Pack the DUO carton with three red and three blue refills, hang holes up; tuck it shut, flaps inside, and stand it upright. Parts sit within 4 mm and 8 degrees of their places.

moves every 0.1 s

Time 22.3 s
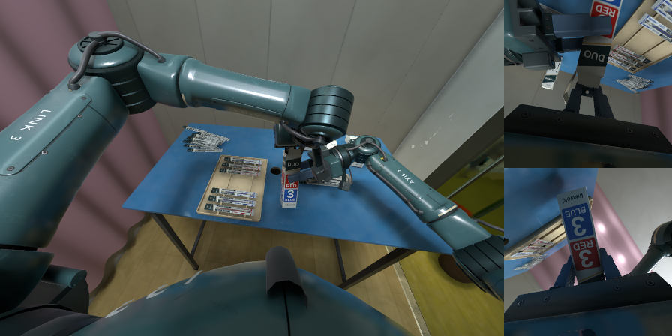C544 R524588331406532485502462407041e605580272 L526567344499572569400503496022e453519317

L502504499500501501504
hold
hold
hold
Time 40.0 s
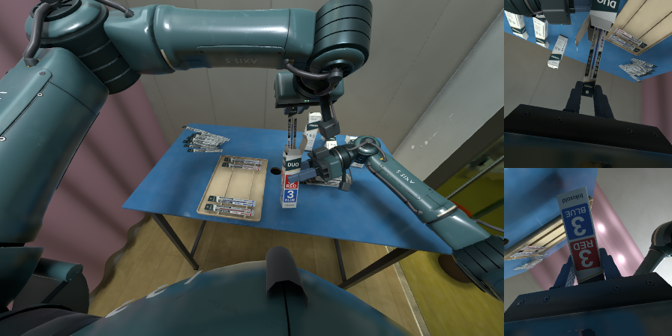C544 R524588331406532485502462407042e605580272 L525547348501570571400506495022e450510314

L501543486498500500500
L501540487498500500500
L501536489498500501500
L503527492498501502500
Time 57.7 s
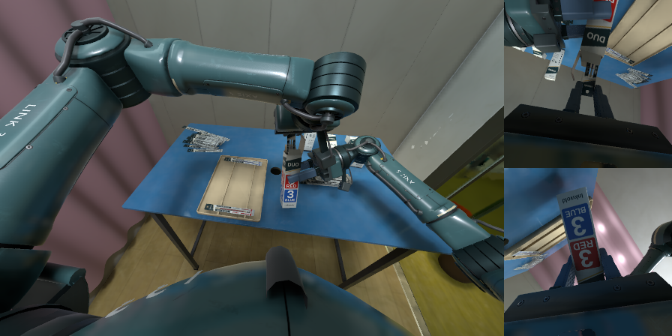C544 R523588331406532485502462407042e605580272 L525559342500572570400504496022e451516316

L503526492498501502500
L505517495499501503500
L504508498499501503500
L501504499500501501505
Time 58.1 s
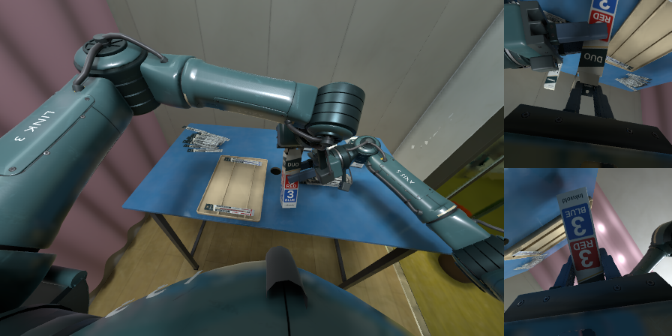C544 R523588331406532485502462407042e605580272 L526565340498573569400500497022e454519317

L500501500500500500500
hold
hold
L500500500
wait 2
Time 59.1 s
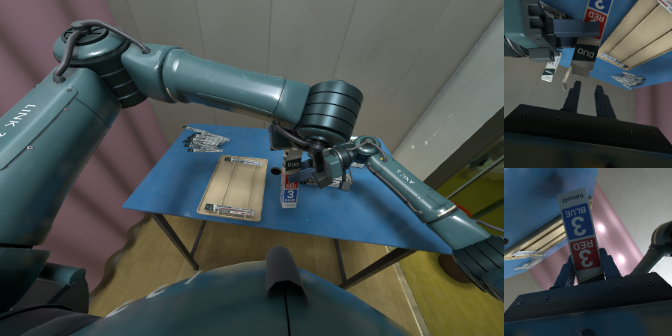C544 R524588331406532485502462407042e605580272 L522560336499570572401509490027e450516316

R502501499505501500500 L494493492490483488500e495492498
R503501498509503499500 L499498495486482487500
R504501497511504499500 L502501496484481487500
R503501497511504499500 L503501496484481487500
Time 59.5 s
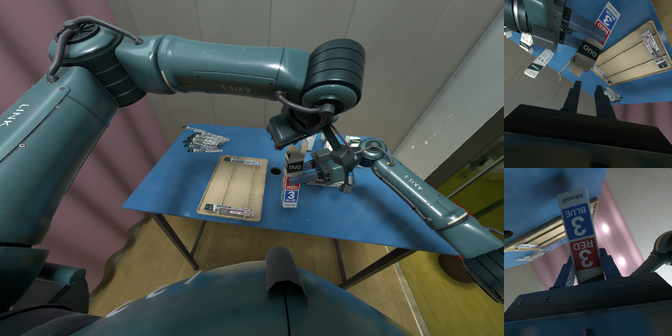C544 R525589330406534493498474403042e608580268 L521560333496583556410522462027e449516316

R503502497511503499500 L503500496484481487500
R504501498512503499500 L503501496484482487500
R504501498512504499500 L505501497484482487500
R504500497511504500500e506505485 L507502497484481487500
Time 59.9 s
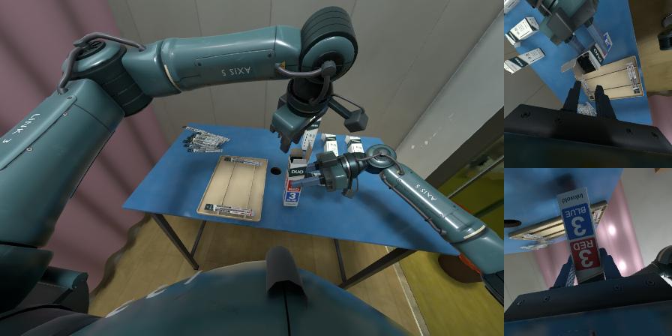C544 R526589329407536504493491401042e612581262 L523560332501594534429525434027e448521318

R504501497511503500500 L508502496484481487500
R504501497511503499500 L510503495484481486500
R503501497512504499500 L512503495484481486500
R503501497510504500500 L513504495484482487522
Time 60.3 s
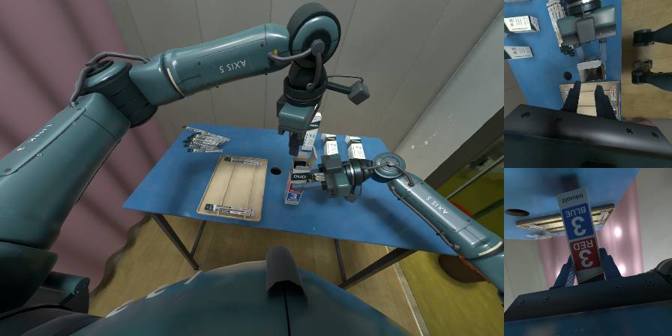C544 R528589328407535515487508401042e614583256 L527561330514598513455518412027e447526319

R505504498504503500500 L514505496484482487500
R505507499497501501500 L515505496484482487533
R504509499493500501500 L515506496485483488500
R503510498492500501500 L512508497488486490500
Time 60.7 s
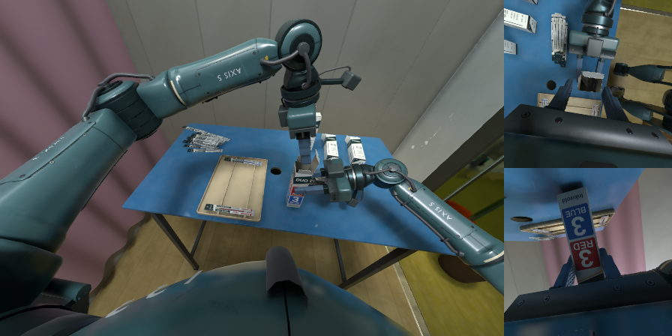C544 R529592328407534515486504401042e615583253 L533564328530595497481503402059e446534320

R503510499494500501500 L507511498494492494500
R501509500 L502512499
R500505500 L500508499500500500500
L500503500
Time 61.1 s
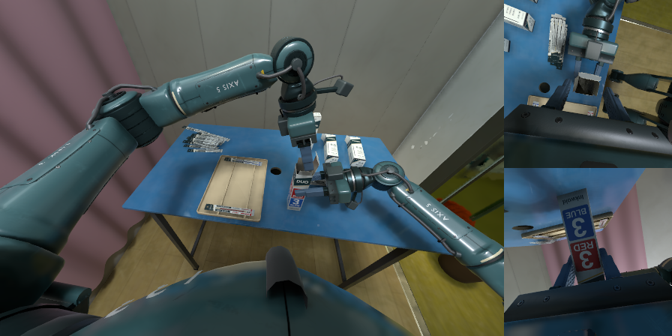C544 R530595328407534513486500401042e615584253 L534567328534594495485500401060e445538320

hold
hold
L500505500
L501510501
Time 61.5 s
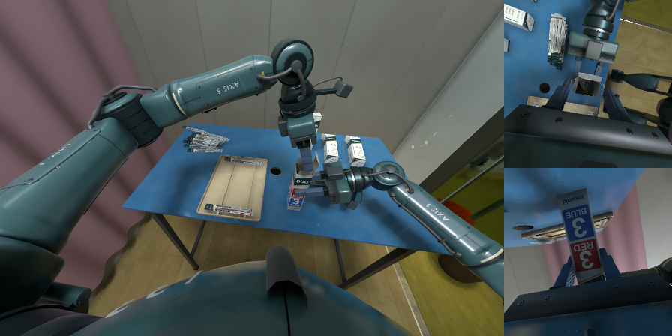C544 R530595328407534513486500401042e615584253 L534569328534594495485500401060e445538320

L501512501
L500510501500500500480
L500508501
L500506501500500500460
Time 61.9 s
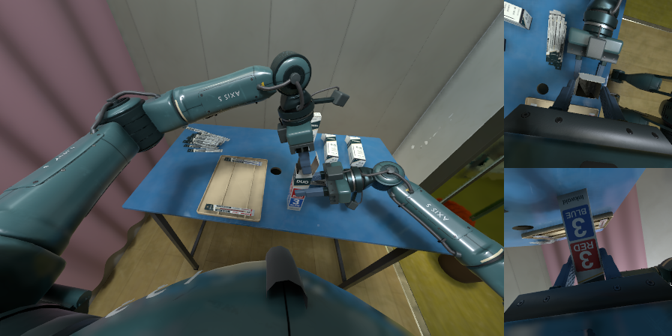C544 R530595328407534513486500401042e615584253 L535573329534594495485500401043e444541320

L500503500500500500490
L500501500500500500490
L500500500500499500490
L500500500500500500490
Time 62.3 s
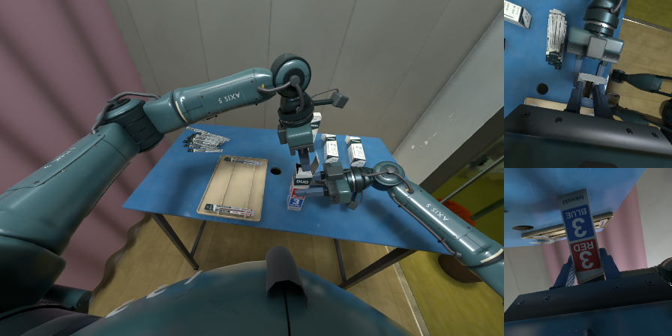C544 R530595328407534513486500401042e615584253 L534573328534594495486500401019e444541320

L500500500500500500492
hold
hold
L500501500
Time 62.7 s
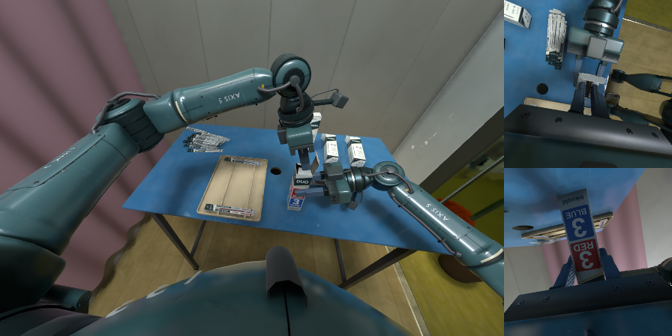C544 R530595328407534513486500401042e615584253 L534573328534594495486500401012e444541320

L500504500
L500508500
L500507500
L500502501500500500503
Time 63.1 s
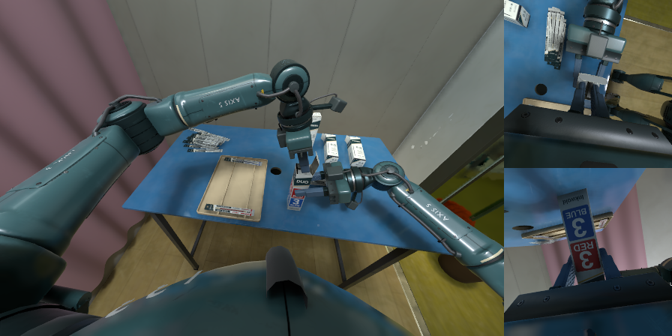C544 R530595328407534513486500401042e615584253 L535575328534594495486500401012e444542320

L499494501500500500503
L497488501500501500500
L493481501502505500500
L490477502504511499500
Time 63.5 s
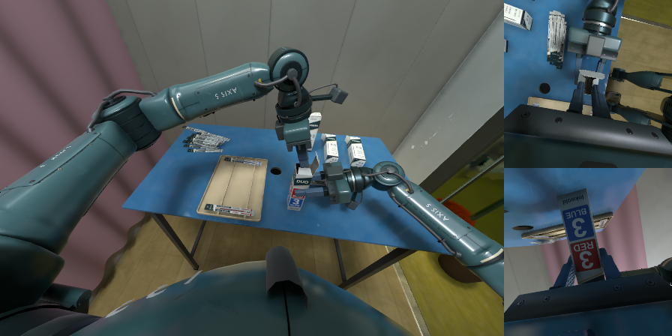C544 R530595328407534513486500401042e615584253 L533569329534594495481502402015e443540320

L493478501508521499500
L498482500511531498500
L503486499513536498500
L504490500513537498500
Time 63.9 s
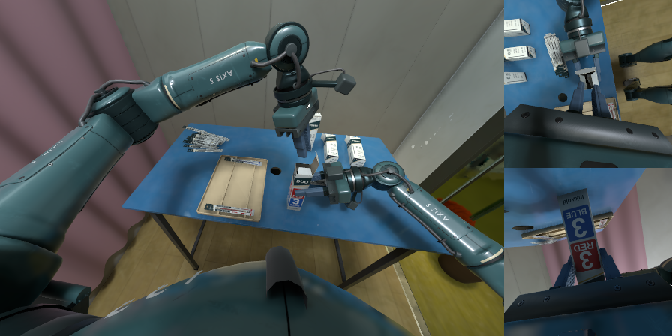C544 R530595328407534513486500401042e615584253 L532562329534594496441517421015e443536320

L505493499513537498500
L506496499513537498504
L508499499513537498500
L509501499513536498509
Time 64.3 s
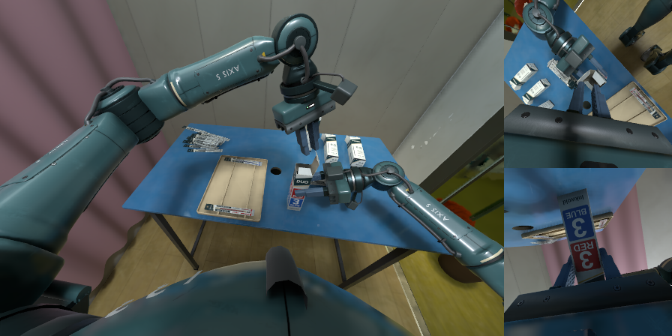C544 R530595328407534513486500401042e615584253 L535561328534594495411530466015e446536320

L509502499513535498500
L508501499512532498500
L506501500509524499500
L503501500505516499500
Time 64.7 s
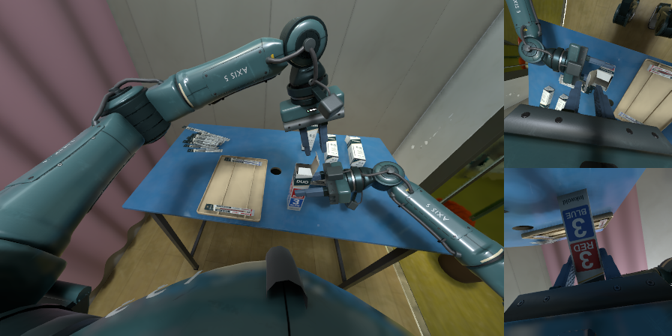C544 R530595328407534513486500401042e615584253 L538561328534594496406534509024e449536320

L501501500503508500500
hold
hold
hold
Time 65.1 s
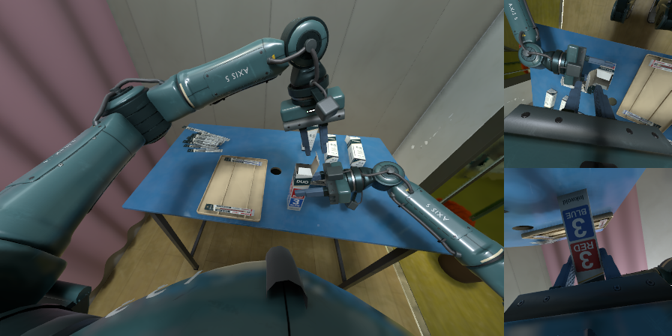C544 R530595328407534513486500401042e615584253 L538562328533594496407534514024e450536320

L502506498502499499500
L504512497505498499500
L505515497509497499500
L505514498512496498500
